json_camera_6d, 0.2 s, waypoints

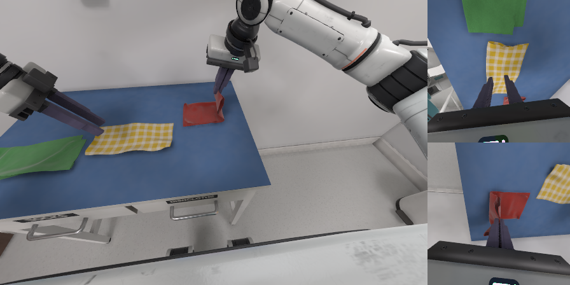R 13 -182 500, -25 29 92, -97 -4 -25, 3. L -333 -47 417, 40 45 80, -34 -74 58, 32. Base. Head -7 52. Camera 1148, 0 -62 -78
{"right": {"position": [0.013, -0.182, 0.500], "rotation": [0.035, 0.956, -0.291, -0.967, -0.040, -0.250], "gripper": 0.003}, "left": {"position": [-0.333, -0.047, 0.417], "rotation": [-0.852, 0.504, 0.141, -0.339, -0.737, 0.585], "gripper": 0.032}, "base": [0.000, 0.000, 0.000], "head": [-0.121, 0.900]}

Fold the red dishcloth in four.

{"right": {"position": [0.001, -0.179, 0.501], "rotation": [0.061, 0.957, -0.285, -0.980, 0.004, -0.197], "gripper": 0.003}, "left": {"position": [-0.333, -0.047, 0.417], "rotation": [-0.852, 0.504, 0.141, -0.339, -0.737, 0.585], "gripper": 0.032}, "base": [0.000, 0.000, 0.000], "head": [-0.119, 0.901]}
